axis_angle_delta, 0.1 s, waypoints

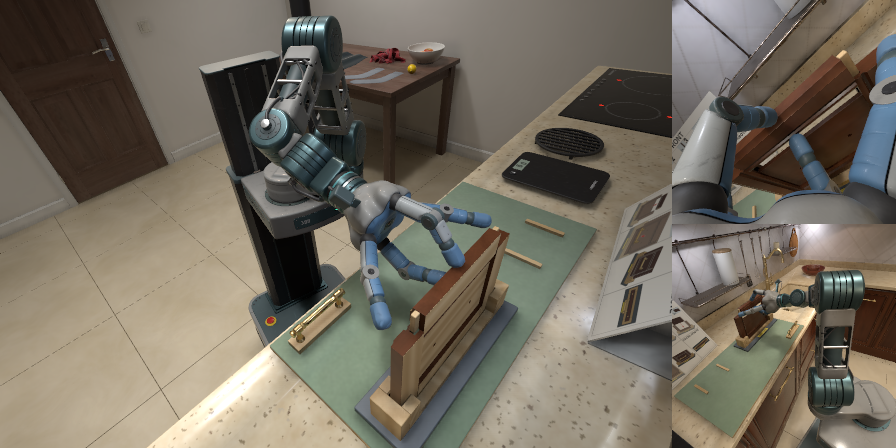R 682 -21 1156, 93 25 -27, -26 -7 -96, 26, tips 0 -23 156, 117 0 143, 0 22 156, -115 0 146. Base. Camera 899 -276 1500, -70 34 -63, 50 86 -9

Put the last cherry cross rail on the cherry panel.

position: 0.0 0.0 -1.6; rotation: 0.65 0.72 0.25 0.1; gripper: 1.2; thumb: 0.0 0.7 -0.2; index: 0.0 0.0 0.0; middle: 0.0 -1.6 -0.8; ring: 0.0 0.0 0.0
base: 0.0 0.0 0.0
